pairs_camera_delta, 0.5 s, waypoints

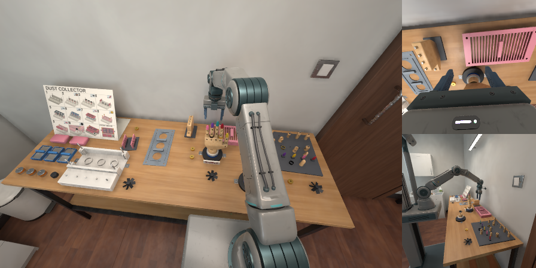R 69 -93 908, -1 73 69, 99 9 -8, 76. Base. Camera 784, 0 -66 -75

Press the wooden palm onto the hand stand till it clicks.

position x=-130 y=-15 z=+45 rotation rx=+5.0 ry=+0.0 rz=-0.5 | base forward=+0 left=+0 turn_left=+0.0
